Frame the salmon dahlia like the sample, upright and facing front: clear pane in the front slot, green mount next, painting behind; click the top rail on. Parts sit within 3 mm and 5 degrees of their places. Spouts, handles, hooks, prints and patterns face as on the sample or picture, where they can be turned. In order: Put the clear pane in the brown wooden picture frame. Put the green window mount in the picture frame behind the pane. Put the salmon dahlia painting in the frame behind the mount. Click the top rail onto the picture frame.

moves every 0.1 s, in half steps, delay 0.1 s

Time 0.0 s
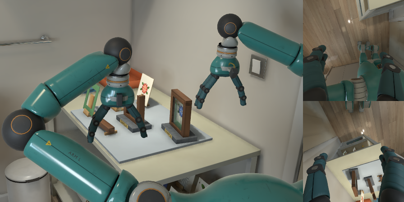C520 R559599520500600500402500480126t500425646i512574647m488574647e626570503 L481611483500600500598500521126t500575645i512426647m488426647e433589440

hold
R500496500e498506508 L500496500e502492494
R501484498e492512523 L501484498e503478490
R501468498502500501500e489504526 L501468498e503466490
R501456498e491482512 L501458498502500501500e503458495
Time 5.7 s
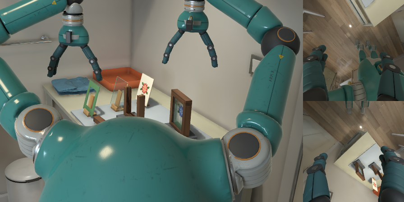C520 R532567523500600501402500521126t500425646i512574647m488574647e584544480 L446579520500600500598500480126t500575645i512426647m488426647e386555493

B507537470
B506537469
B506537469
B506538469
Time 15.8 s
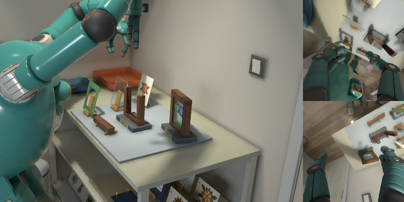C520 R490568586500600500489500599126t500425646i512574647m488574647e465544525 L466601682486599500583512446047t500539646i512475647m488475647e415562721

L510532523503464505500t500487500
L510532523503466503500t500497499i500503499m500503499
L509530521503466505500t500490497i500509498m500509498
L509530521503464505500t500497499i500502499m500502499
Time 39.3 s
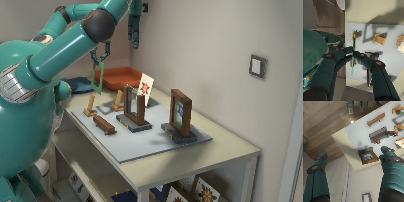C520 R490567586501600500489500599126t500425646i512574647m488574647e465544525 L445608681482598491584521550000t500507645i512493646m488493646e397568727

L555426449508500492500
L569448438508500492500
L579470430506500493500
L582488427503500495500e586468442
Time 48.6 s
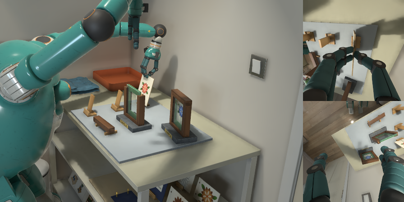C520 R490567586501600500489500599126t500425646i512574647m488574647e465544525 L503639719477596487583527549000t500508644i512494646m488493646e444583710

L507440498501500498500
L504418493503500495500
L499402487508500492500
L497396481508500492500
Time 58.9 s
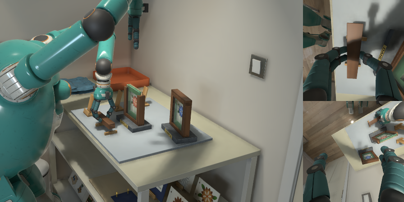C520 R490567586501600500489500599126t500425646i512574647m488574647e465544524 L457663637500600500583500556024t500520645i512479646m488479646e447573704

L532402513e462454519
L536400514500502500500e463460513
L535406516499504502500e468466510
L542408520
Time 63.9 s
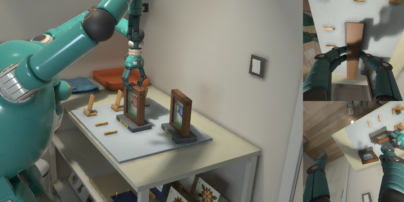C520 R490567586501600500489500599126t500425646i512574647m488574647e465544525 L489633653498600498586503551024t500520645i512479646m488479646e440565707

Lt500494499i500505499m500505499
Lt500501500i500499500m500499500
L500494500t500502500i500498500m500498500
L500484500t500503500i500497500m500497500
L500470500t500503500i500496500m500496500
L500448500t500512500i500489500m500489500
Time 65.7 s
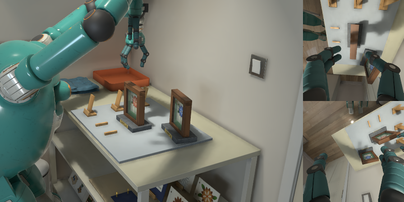C520 R490567586501600500489500599126t500425646i512574647m488574647e465544525 L489607653498600498586503551059t500539645i512462647m488462647e436556705

hold
hold
hold
hold
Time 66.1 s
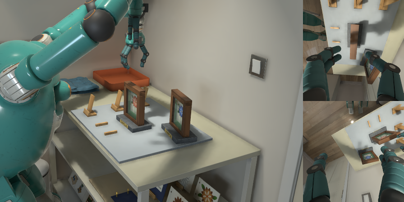C520 R490567586501600500489500599126t500425646i512574647m488574647e465544525 L489607653498600498586503551059t500539645i512462647m488462647e436556705

done
